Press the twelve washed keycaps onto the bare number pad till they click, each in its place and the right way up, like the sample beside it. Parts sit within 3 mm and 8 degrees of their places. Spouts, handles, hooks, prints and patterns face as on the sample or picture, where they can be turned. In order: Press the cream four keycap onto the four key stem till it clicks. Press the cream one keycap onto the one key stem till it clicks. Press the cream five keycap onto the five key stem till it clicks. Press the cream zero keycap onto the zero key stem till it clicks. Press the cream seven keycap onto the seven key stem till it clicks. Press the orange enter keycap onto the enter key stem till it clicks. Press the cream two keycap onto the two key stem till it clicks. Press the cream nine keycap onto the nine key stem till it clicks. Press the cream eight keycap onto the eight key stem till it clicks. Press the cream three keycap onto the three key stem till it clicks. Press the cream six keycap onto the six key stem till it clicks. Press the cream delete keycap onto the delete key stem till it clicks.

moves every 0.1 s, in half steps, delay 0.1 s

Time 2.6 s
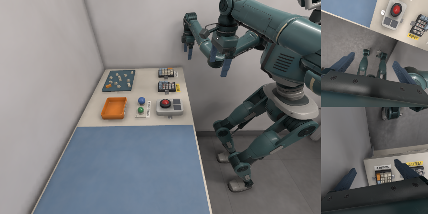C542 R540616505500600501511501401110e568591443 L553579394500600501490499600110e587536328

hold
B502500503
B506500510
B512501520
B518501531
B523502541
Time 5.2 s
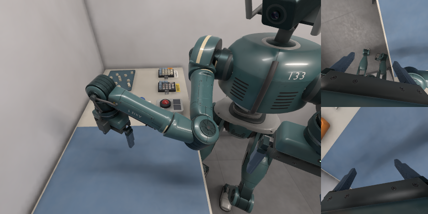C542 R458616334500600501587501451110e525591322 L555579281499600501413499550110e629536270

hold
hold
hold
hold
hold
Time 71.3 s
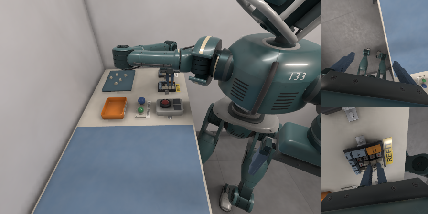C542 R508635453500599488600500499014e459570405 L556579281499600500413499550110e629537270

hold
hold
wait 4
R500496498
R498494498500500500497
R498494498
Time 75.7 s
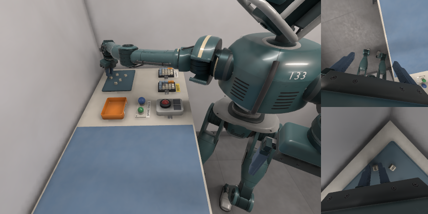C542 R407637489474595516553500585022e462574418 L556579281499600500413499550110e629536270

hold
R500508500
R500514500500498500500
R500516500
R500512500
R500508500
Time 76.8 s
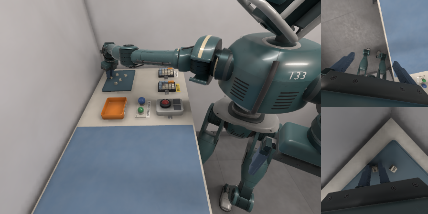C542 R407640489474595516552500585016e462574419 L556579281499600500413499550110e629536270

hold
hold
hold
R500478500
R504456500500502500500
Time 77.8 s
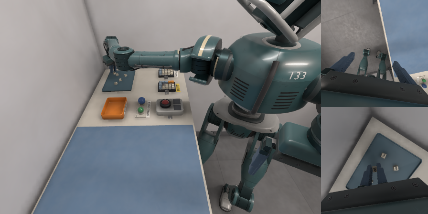C542 R418630486479595523576500565014e459573407 L556579281499600500413499550110e629536270

R620502469500594496500
R622502467500594496500
R624502465500594496500
R624502463498596496500
R622502463498594496500
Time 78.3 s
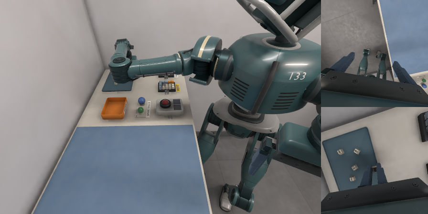C542 R452630477505595530598501479014e459575386 L556579281499600500413499550110e629536270

R620502463500594496500
R622502461500596494500
R620502459498596494500e500510500
R618502459498596496500e498508510
R614504459498592496500e498508524
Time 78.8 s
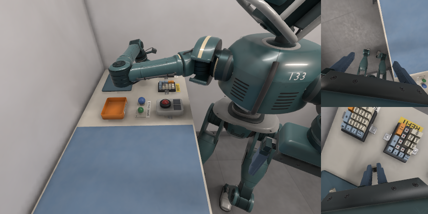C542 R480630468525595518556501417014e460576383 L556579281499600500413499550110e629536270

R606508461498586496500e496500530
R582508469500568496500e498498530
R552508478500544498500e498502520
R526504490500522498500e498498510
Re500500508
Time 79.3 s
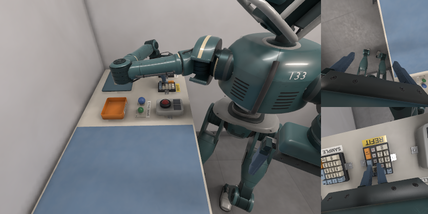C542 R501632460530595500499501400014e459577389 L556579281499600500413499550110e629537270

hold
hold
hold
R498504498
R496510498
R496512498
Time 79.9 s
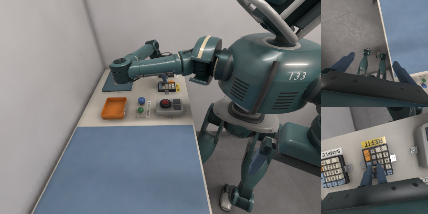C542 R501632460531595500499500400014e459577389 L556579281499600500413499550110e629536270

R498512498
R500508500
R500506500
hold
R500502500500500500505
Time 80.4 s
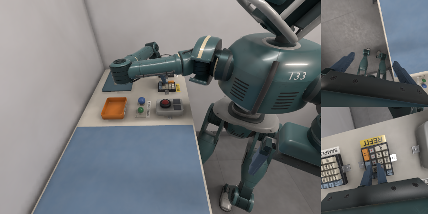C542 R501635460531595500499500400014e459577389 L556579281499600500413499550110e629536270

hold
hold
hold
hold
hold
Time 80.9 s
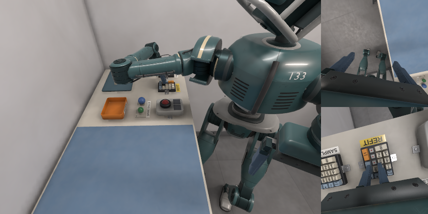C542 R501635460531595500499500400019e459577389 L556579281499600500413499550110e629536270

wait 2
R502496500
R502494500500500500497
R502494500
R500498498500500500482
hold
R500502500
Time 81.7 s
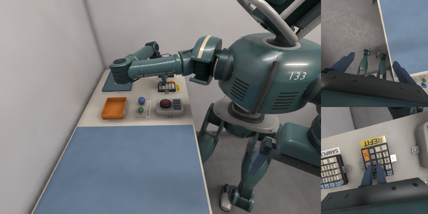C542 R501634459531595500499500400003e459577389 L556579281499600500413499550110e629536270

R500508500
R500512500
R500514500
R500518500
R498520500
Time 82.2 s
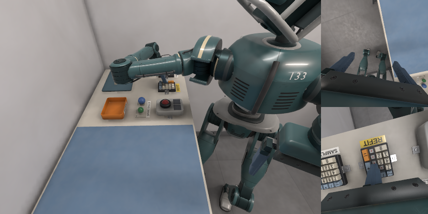C542 R501635460531595500499501400000e459577389 L556579281499600500413499550110e629536270

hold
hold
hold
R498506500
R494494502498500502512
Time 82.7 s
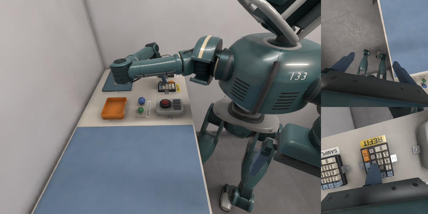C542 R501635460531595500499501400000e459577389 L556579281499600500413499550110e629536270

R478484514498494504500
R456480528500486510522
R428488544500476516500
R406498555498468520500
R394502561496466520500
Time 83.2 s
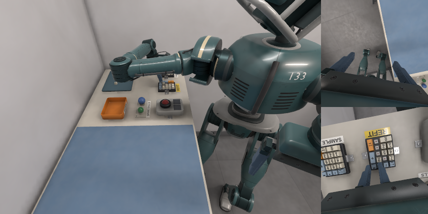C542 R490632466523597503512500401022e459575393 L556579281499600500413499550110e629536270

R390502561496466522500
R386504559496464522500e502494548
R382504559494464522500e504494558
R380504555492466522500e510496566
R378504553492466522500
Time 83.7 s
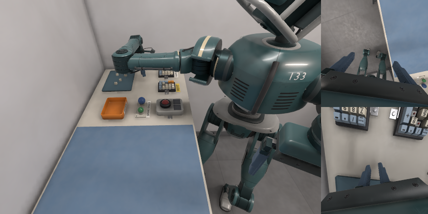C542 R460633481505600501543499410022e459573408 L556579281499600500413499550110e629537270

R378512551492466520500
R384522545490468520500
R414522533492474516500
R444518524496484510500
R474510514498492506500
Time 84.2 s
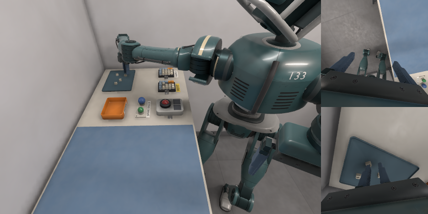C542 R434637492492599492566499425022e466572429 L556579281499600500413499550110e629536270

hold
hold
R498500500
hold
R500500500
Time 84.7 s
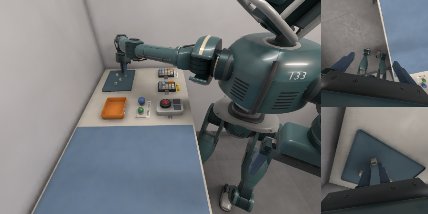C542 R431638493491599492567500426022e467572430 L556579281499600500413499550110e629536270

hold
hold
R500506498
R500512498
R500514498500498500500
R500512500
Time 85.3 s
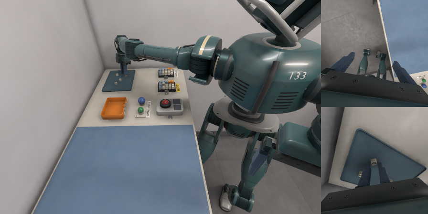C542 R431639493491599492567500426022e466572430 L556579281499600500413499550110e629536270

hold
R500504500
hold
R500500500500500500490
hold
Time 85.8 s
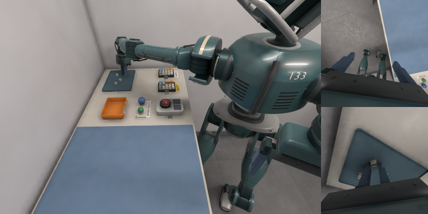C542 R431641493491599492568500427022e467572431 L556579281499600500413499550110e629536270

R500500500
hold
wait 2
R500500500500500500505
hold
hold
